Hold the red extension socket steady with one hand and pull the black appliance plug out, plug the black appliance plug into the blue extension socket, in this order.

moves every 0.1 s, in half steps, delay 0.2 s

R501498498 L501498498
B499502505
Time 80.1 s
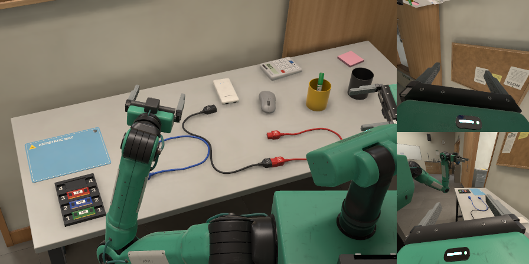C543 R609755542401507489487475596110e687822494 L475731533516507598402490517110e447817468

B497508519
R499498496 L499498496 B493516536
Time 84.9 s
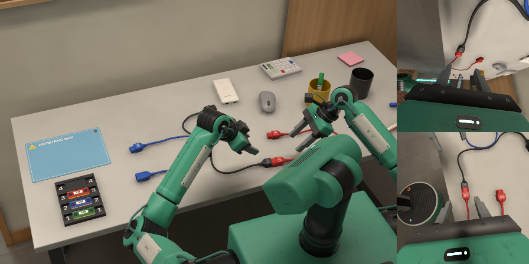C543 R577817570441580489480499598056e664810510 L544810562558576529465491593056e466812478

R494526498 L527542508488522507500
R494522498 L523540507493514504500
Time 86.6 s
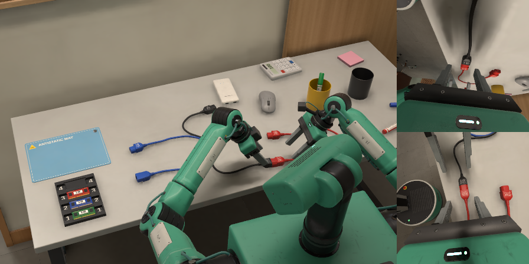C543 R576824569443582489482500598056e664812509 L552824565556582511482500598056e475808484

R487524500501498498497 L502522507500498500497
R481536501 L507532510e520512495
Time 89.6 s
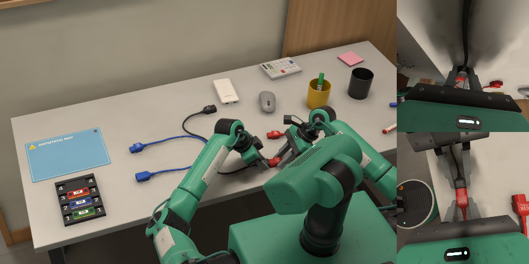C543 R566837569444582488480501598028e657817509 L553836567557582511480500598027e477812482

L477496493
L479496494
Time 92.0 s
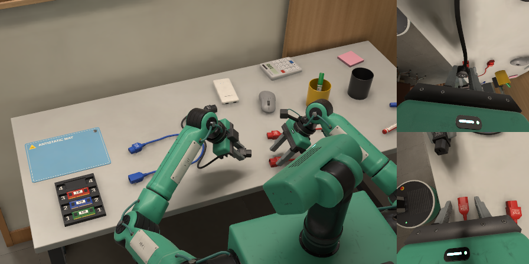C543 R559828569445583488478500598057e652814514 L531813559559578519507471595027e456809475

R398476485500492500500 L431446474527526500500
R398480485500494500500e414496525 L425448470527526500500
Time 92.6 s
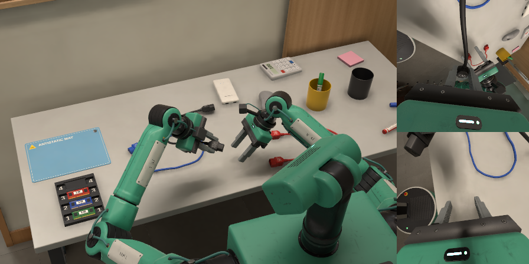C543 R526822564447583483470500596057e625811523 L507797550566571524533444576027e438806465

R396496484500494500500 L403460468525524499500e459492461
R398498485502494501500 L403464468525522501500
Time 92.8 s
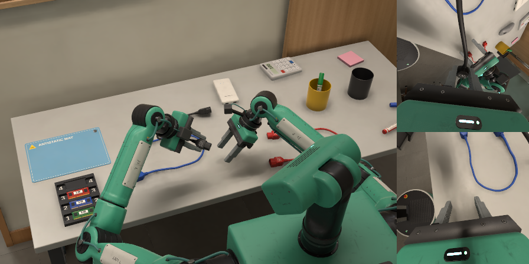C543 R514822563447583482469500595057e616809525 L497792547568569524539437567027e432804460

R398500487501496502500 L405466470523522500500
R398500487501496502500 L405468470521522500500
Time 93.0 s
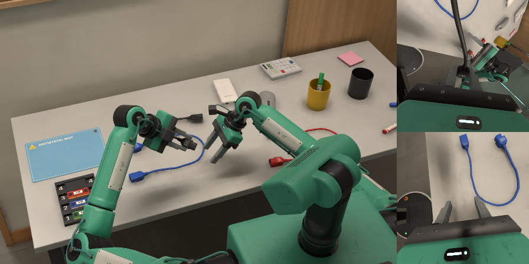C543 R503822561448583481466500594057e606807525 L486788543571567525545431557027e428804455

R398502485500494500500e403470490 L405470470521520500500
R400506485500494500500e400468485 L406472471521518500500
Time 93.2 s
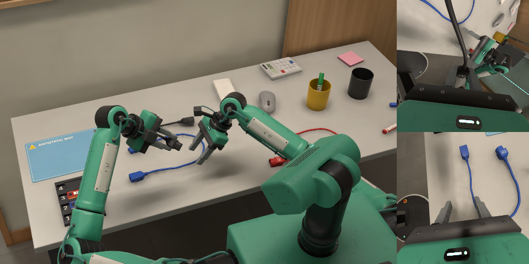C543 R492822560447583480465500594057e597804525 L476785540573564524549427548027e424802451

R402510486502494501500e402464480 L416476473518516501500
R408512488502494501500 L431482478514514502500
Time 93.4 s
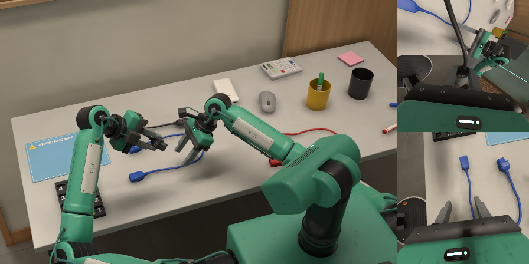C543 R480823558448583478462501593057e586801524 L465782537575562524552424538027e421800447

R420514489501494502500 L449486483510512501500
R434516491501494502500 L462488487508508500500
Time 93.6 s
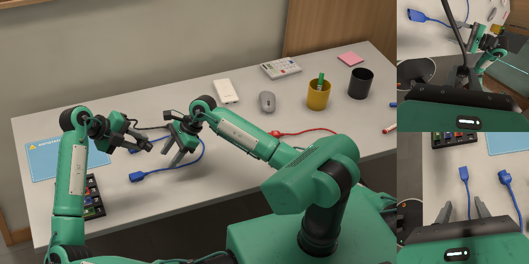C543 R470825557449583477460501592057e576796521 L457780535576561523554422531027e419798445

R456518493501494502500 L481492492
R475516493502494501500
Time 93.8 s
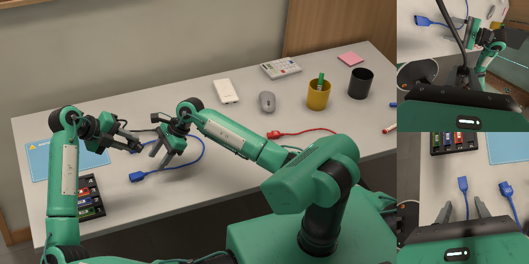C543 R462827556449583476458500591057e568792519 L452779533577560522555421527027e418797444

R491510495 L502498499502500501500
R499502498
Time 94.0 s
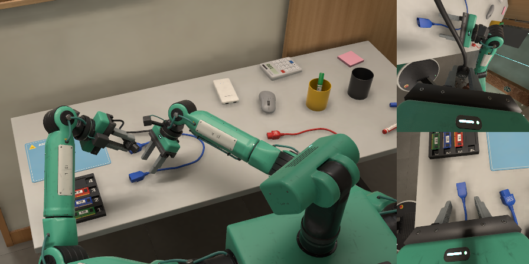C543 R458829555450583475455500589057e564790517 L451779533576561522555421527027e417797444

hold
hold
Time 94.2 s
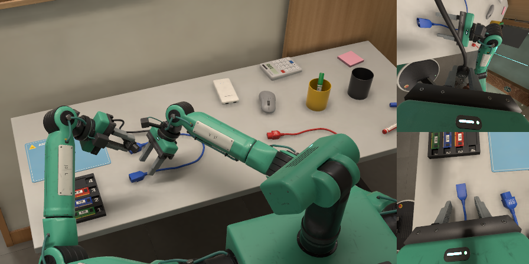C543 R458829555450583475455500589057e563790517 L451779533576560523555421526027e417797444

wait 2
R506496500 L504496499
R509496498 L508496500
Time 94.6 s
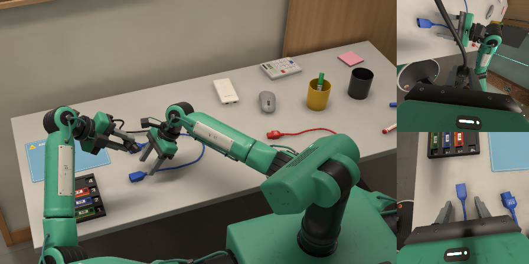C543 R458829555450583475455500589057e563790517 L451779533576560523555421526027e417797444

R509498498
hold
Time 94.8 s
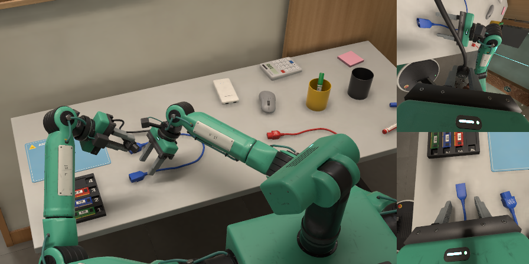C543 R459829555450583475455500589057e564790517 L452779533576560523555421526027e417797444

hold
hold
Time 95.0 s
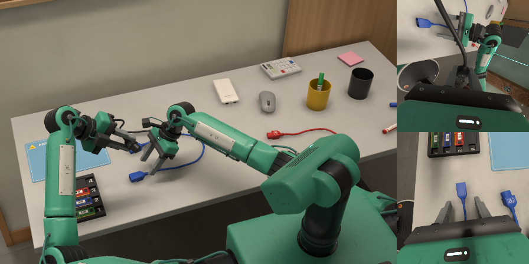C543 R459830555450583475455500589057e564790517 L452779533576560523555421526027e418797444

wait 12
R497502495499500502488
R490510491499502502500
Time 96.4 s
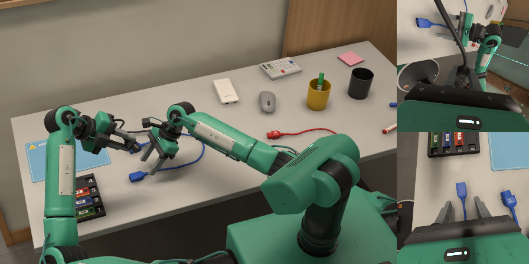C543 R459830555450583475455500589057e564790517 L452779533576560523555421526027e418797444

R485516487498502501500
R482520484498502501500
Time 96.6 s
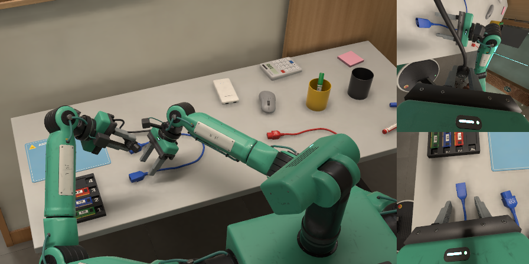C543 R458831555449582475456500590045e563791516 L452779533576560523555421526027e418797444

R483520487
R488520490
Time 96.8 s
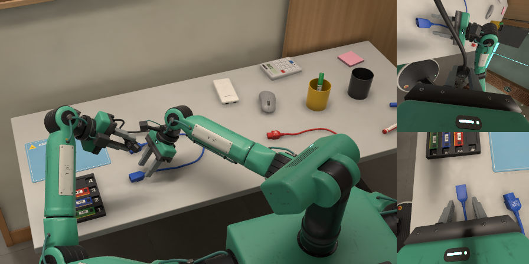C543 R455833553449582474456501590045e561790515 L452779533576560523555421526027e418797444

R492514491
R496510493
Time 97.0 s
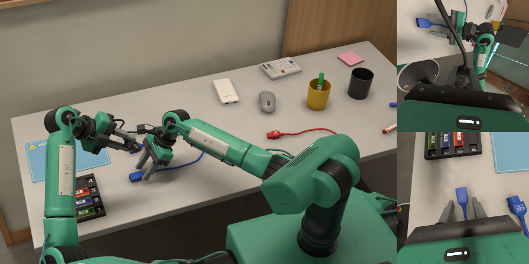C543 R454836552449582474456501590045e559790514 L452779533576560523555421526027e418797444

R499504496
hold
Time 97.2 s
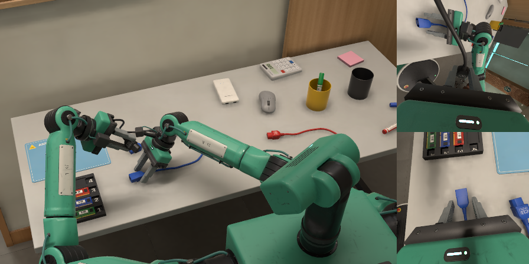C543 R453837552449582474456501590045e558790513 L452779533576560523555421526027e418797444

hold
R503496497502500501460
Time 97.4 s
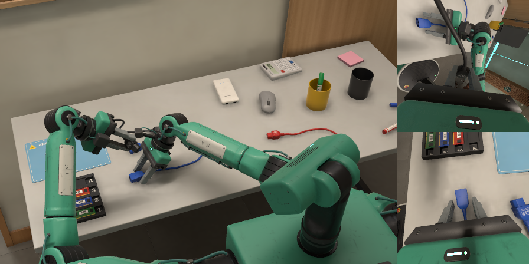C543 R452837552449582474456501590045e558790513 L452779533576560523555421526027e418797444

R505496497502500501460
R504498499500500500460
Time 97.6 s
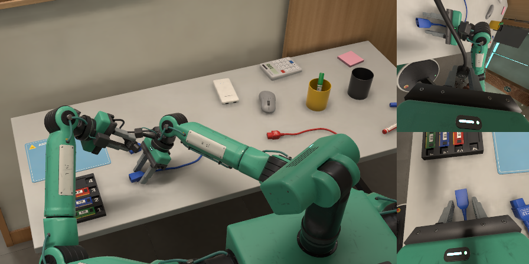C543 R452837552449582475456500590043e558790513 L452779533576560523555421526027e418797444

R504498499500500500490
R503498497500500500490
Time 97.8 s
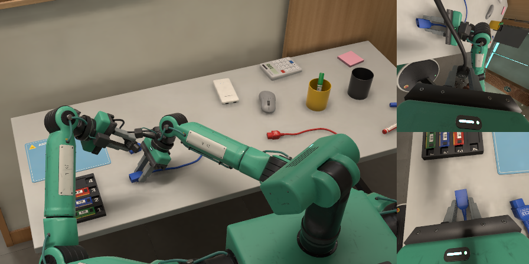C543 R453837552449582475456500590028e558790513 L452779533576560523555421526027e418797444

R503498497500500500490
hold
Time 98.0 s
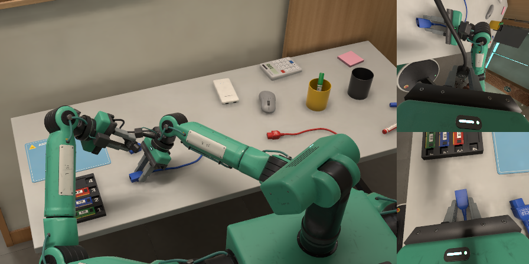C543 R452837552449582475456500590028e558790513 L452779533576560523555421526027e418797444

hold
hold
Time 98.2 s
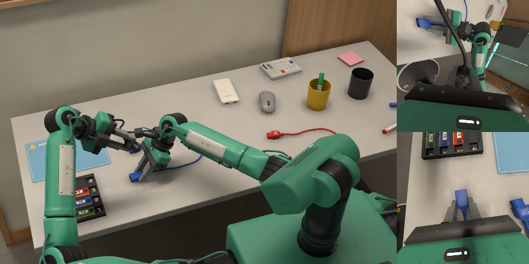C543 R452837552449582475456500590028e558790513 L452779533576560523555421526027e418797444

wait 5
R507476496 L503498503
R512452495498500501500 L502498509502500499500
R516436496489504503500 L502496515504498499500
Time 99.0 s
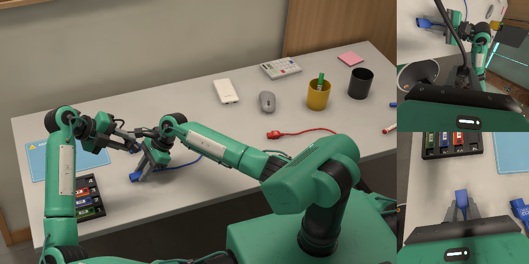C543 R453837552449582475456501590028e559790513 L452779533576560523555421526027e418797444

R519434493478506504500 L501496519504498499500
R522436490469506506500 L502496521505498497500
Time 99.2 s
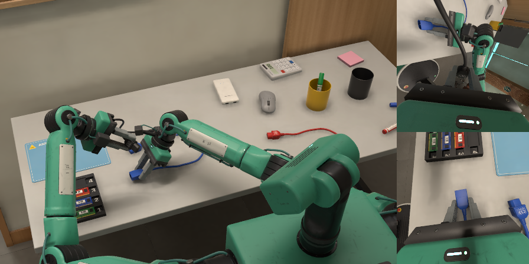C543 R454829552448581473457503590028e561789515 L452779535577560524554420525027e418797445

R524442490465508506500 L502498523505498497500
R524448488463508506500e501498504 L500498527507496496500
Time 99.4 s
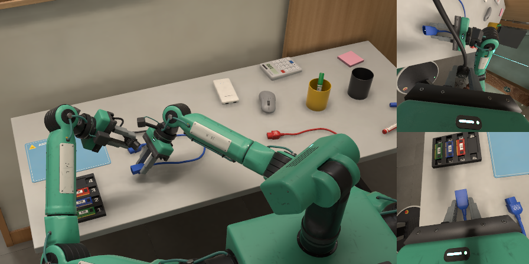C543 R455824551446578468459509591028e563789517 L451779537577559525554419525027e419797447

R526450489463508504500 L501496532509496496500
R526454489463508504500 L501496534509496496500
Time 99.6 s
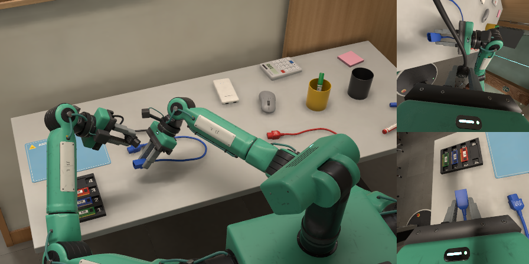C543 R458817550443570457462524590028e564789517 L451779541578557527552418523027e420797448

R528456489465508506500 L502496536510496495500
R530458490463508506500 L504496537510496495500
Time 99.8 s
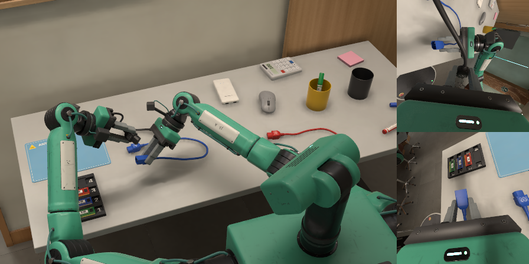C543 R460813549441565452464532588028e565790518 L451779544578555529551417521027e421797450

R530460490463508506500 L504496537512496495500
R529462492463508506500 L505498533512496495500
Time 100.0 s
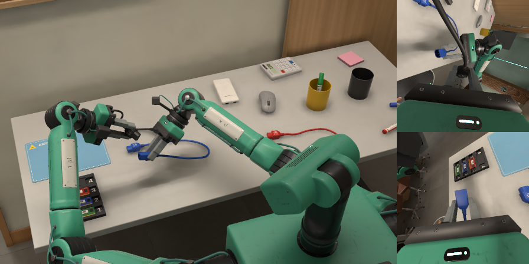C543 R464808548438555444466546582028e568792519 L451779549579552533548414519027e422797452

R529464492463508506500 L506498529512494493500
R528468491465508506500 L507498525512494493500
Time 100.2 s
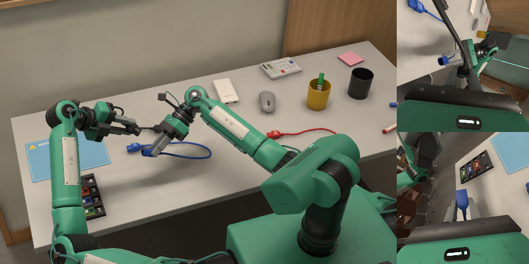C543 R466804548435545439468556576028e570795519 L451778553580549536546413516027e424798454

R527470493465508506500 L508498523512496495500
R526470495463508506500 L509498519510496495500e519514514
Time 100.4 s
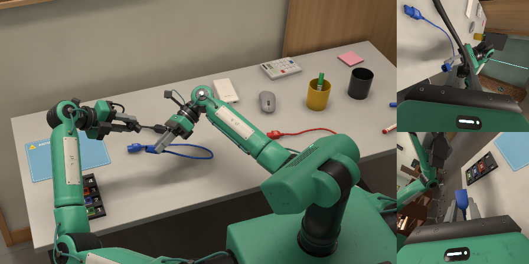C543 R468802547433538437469563571028e572799518 L452779555580546539544411514027e425799454

R526472495463506504500 L510498515510496495500
R524474497463508504500 L511498512510496495500
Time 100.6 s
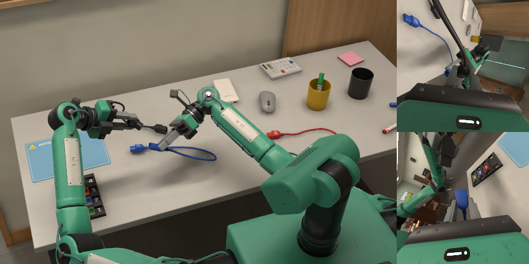C543 R472798547429526434470573561028e574802517 L452779558580542542542410510027e427801455

R521476498465508506500 L510498509510496495500
R519478499465508506500e500532479 L511498505510496495500
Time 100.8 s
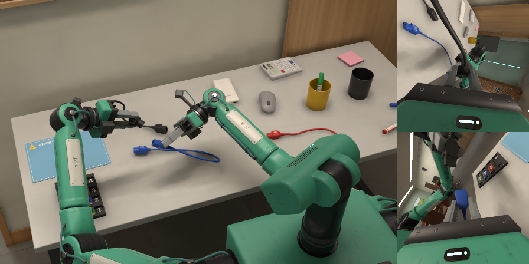C543 R474796547428518433471579554028e576806516 L453779559581539544540409508027e428802456

R516480501463508506500 L510498503507498496500
R512480501463508506500 L510498503507498496500
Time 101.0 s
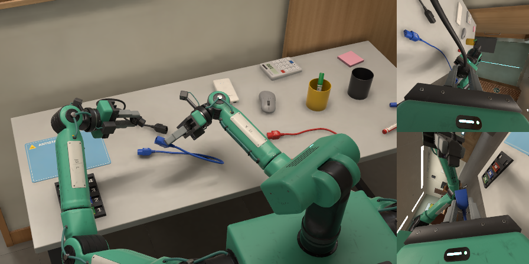C543 R475794547425508434470585544028e576810514 L454779560581536547538408505027e429804455

R510480503465508506500 L510498501507498496500
R505482504465508506500 L511500499505498497500
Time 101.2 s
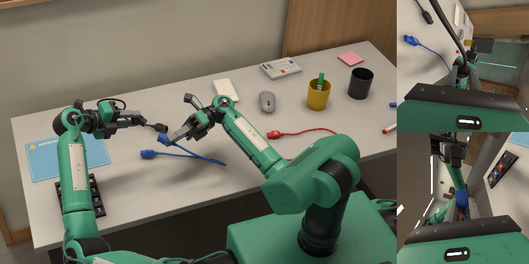C543 R477792547423498436470590533028e576813511 L455779561581534548537407503027e429806455

R503484505465508504500 L509498498505498497500
R498486506470508504500 L509498498505498497500
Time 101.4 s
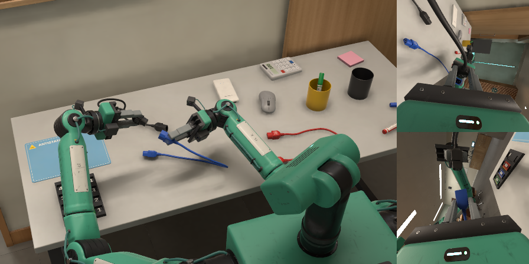C543 R477790548421488439469593522028e576816509 L456779561581531549535406501027e430807454

R498488506476506503500 L509498496505498497500
R494490505482504503500 L509498496
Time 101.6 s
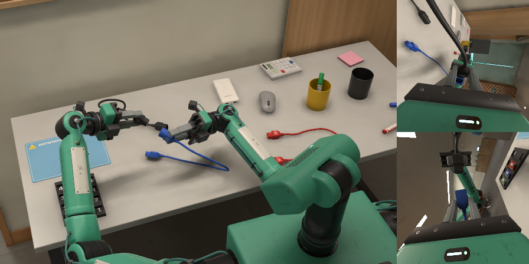C543 R477788549420480444468594511028e576819506 L456779561581530550534406500027e430808454

R490490505489504503500 L507500496
hold
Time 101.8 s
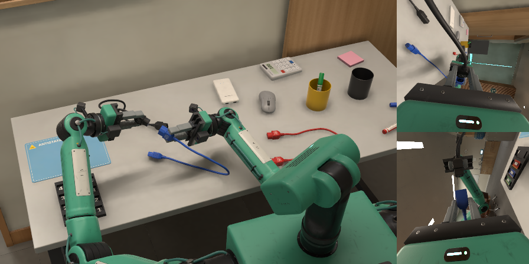C543 R477788550419474447467594504028e575820505 L457779561581528551533406499027e431809453

R500496500
R502496499500500500500
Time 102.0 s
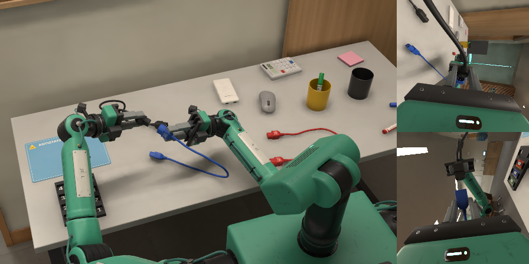C543 R475787550419472449467594501028e574819505 L457780561581528551533406499027e431810453

hold
R502498499
